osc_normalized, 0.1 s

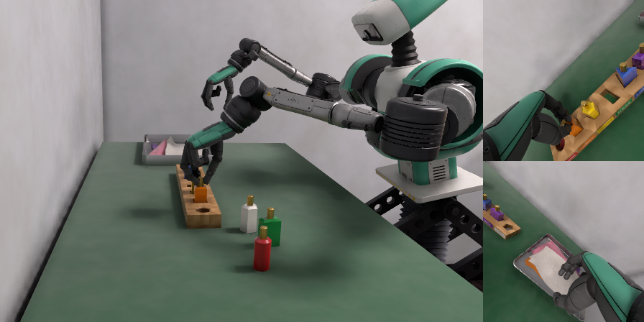R 543 -359 170, -1 0 -100, 98 20 -1, 32, tips 15 23 124, 23 70 125, 7 70 125, -10 40 66, -21 39 60. L 601 189 82, 4 1 -100, -100 8 -4, 3, tips 15 -37 124, 24 -53 125, 7 -58 125, -10 -42 56, -22 -42 51. Base. Camera 618 1174 370, -10 -97 -24, -99 9 5

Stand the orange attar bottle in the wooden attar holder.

[0.000, 0.000, 0.000, 0.000, 0.000, 0.000, 0.33, 0.000, 0.000, 0.000, 0.000, 0.000, 0.000, 0.000, 0.000, 0.000, 0.000, 0.000, 0.000, 0.000, 0.000, 0.000, 0.000, 0.000, 0.000, 0.000, 0.000, 0.000, 1.00, -0.006, 0.031, 0.006, 0.006, -0.006, 0.000, 0.003, -0.020, 0.008, 0.000, 0.000, 0.000, 0.000, 0.000, 0.000, 0.000, 0.000, 0.000]
